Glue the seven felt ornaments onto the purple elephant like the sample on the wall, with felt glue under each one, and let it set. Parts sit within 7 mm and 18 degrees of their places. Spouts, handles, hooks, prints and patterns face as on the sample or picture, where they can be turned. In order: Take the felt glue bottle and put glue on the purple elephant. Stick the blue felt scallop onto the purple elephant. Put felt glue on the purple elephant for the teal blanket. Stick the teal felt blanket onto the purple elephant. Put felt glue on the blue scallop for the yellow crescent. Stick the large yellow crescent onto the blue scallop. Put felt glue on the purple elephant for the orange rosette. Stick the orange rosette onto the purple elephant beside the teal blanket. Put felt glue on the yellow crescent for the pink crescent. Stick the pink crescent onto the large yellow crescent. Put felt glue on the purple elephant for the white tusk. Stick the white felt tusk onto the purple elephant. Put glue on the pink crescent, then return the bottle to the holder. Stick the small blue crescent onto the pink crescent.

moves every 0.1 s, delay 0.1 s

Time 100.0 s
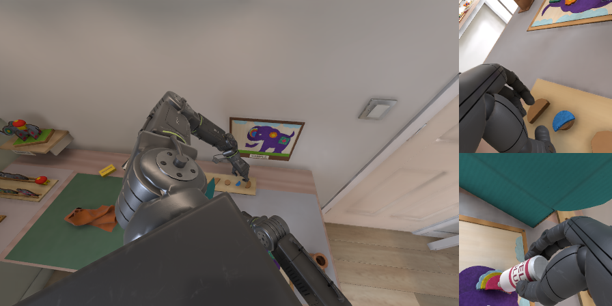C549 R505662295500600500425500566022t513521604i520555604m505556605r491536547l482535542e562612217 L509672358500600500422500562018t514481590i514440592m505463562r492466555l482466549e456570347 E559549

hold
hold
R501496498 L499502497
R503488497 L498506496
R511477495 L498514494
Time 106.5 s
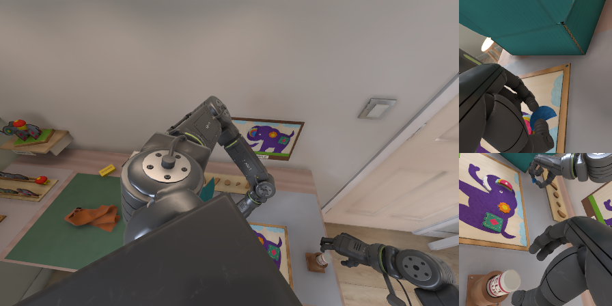C549 R576647273500600500425500566046t512510604i520569605m505568606r492534556l482533550e591594186 L505670311500600499588500547006t516475591i516451592m505462553r491464547l482465543e482574348 E559549

L498505479501526500500
R500499499 L498506479500527500500
L498507479500527500500
L498508479500527500500
L499509480500526500500
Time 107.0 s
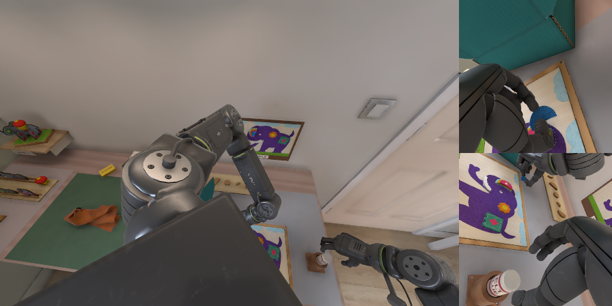C549 R576647273500600500425500566046t512510604i520569605m505568606r492534556l482533550e591594186 L504672303500600500599500513006t516475591i516451592m505462553r491464547l482465543e492578344 E559549

L498510482500526500500e530512483
L499511484500523500500e532508483
L498511486500520500500e533505482
L499512488500513500500e525506484
L499513490e516508487
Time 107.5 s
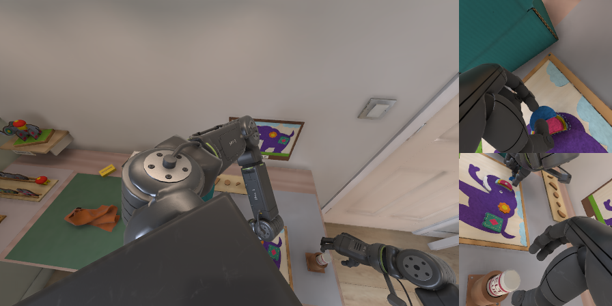C549 R576647273500600500425500566046t512510604i520569605m505568606r492534556l482533550e591594186 L503677297500600500598500481006t516475591i516451592m505462553r491464547l482465543e504583338 E559549

L499513493500503500500
L499512495
L499509498
Lt500495497i500503499
L499501499t500498500i500501500
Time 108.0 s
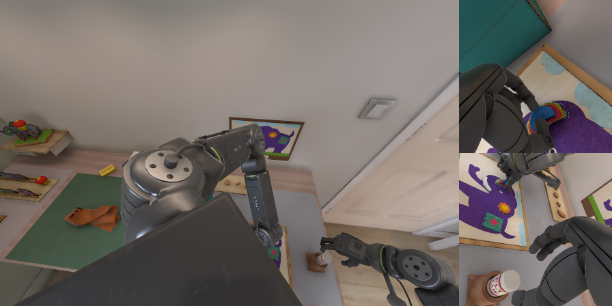C549 R576647273500600500425500566046t512510604i520569605m505568606r492534556l482533550e591594186 L503682294499600500597501476006t516475590i516450592m505462553r491464547l482465543e508586334 E559549

L499500499t500501501i500501500
Lt500502501i500500499
L499499500t500503500i500499499
Lt500504500i500498499
Lt500504500i500496500
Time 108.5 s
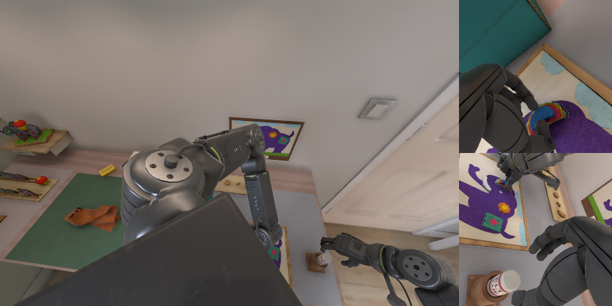C549 R576647273500600500425500566046t512510604i520569605m505568606r492534556l482533550e591594186 L503682294500600500597500476009t516477590i515448592m505462553r491464547l482465543e508586334 E559549

L500499499t499501500i499496500m500501503r500501503l500500502
Lt499499500m500500505l500501502
Lt499498500m500500505r500502506l501502505
Lm500500505l500501503
Lm500501504r500500503l500500502
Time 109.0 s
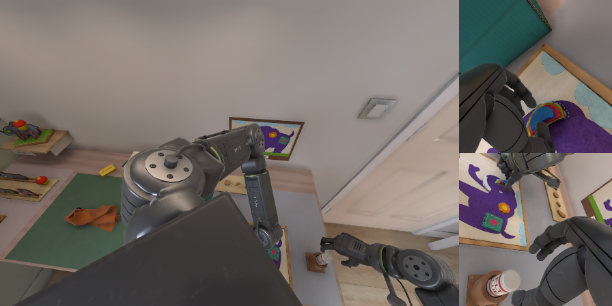C549 R576647273500600500425500566046t512510604i520569605m505568606r492534556l482533550e591594186 L503681294500600500597500477012t515478591i514444592m505463558r491466552l482467546e508586334 E559549

Lm500501503r500500502l500500501
Ll501500501
Lm500500501r500500502l501500501
R498500500 Ll500500501
Ll500500501
Ll500500501
R499499499
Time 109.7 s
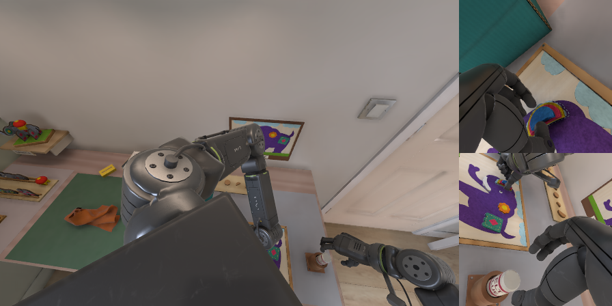C549 R576647273500600500425500566046t512510604i520569605m505568606r492534556l482533550e591594187 L503681294500600500597500477011t515477591i514444592m505464562r491466555l482467549e508586334 E559549

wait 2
L499495500
L499489501
L500480503
L500472508
L501464518
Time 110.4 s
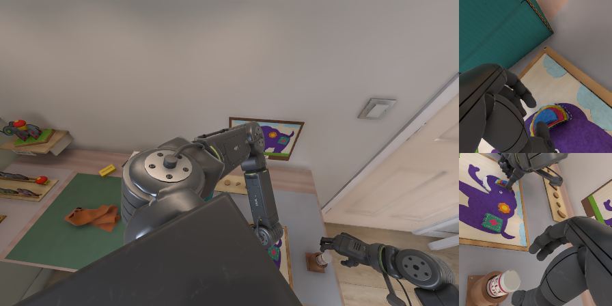C549 R576647273500600500425500566046t512510604i520569605m505568606r492534556l482533550e591594186 L503679295500600500597500476011t515477590i514444592m505464562r491466555l482467549e508584336 E559549

L503459530e490458522
L505461542e488451523
L505465550e483451522
L505473551
L505480547
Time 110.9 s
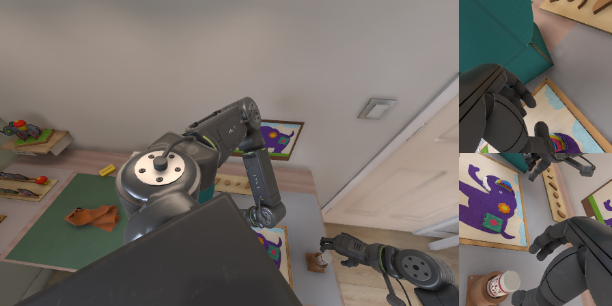C549 R576647273500600500425500566046t512510604i520569605m505568606r492534556l482533550e591594186 L505665307500600500597500476011t515477590i514444592m505464562r491466555l482467549e503569344 E559549

L504487537
L503491526
L501495515
hold
hold
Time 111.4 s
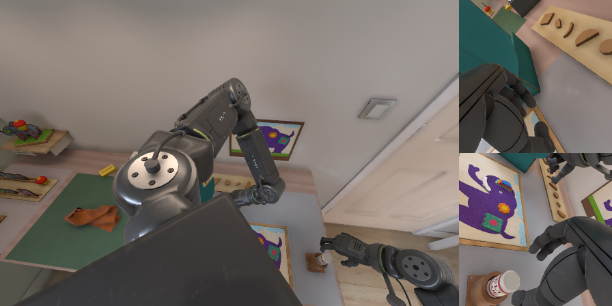C549 R576647273500600500425500566046t512510604i520569605m505568606r492534556l482533550e591594186 L507659321500600499597500477011t515477590i514444592m505464562r491466555l482467549e496561348 E559549

hold
hold
hold
hold
hold
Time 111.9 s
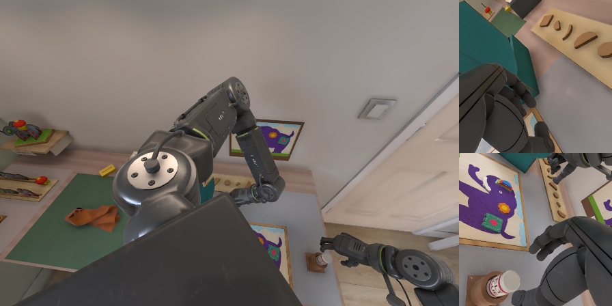C549 R576647273500600500425500566046t512510604i520569605m505568606r492534556l482533550e591594186 L507659322500600500597500477011t515477590i514444592m505464562r491466555l482467549e495561348 E559549

hold
hold
hold
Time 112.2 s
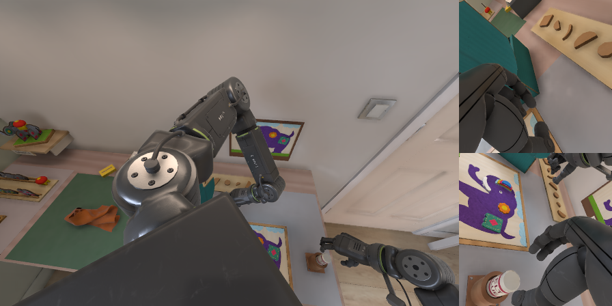C549 R576647273500600500425500566046t512510604i520569605m505568606r492534556l482533550e591594186 L507659322500600500597500477011t515477590i514444592m505464562r491466555l482467549e495561348 E559549

hold
hold
hold
hold
hold
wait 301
done
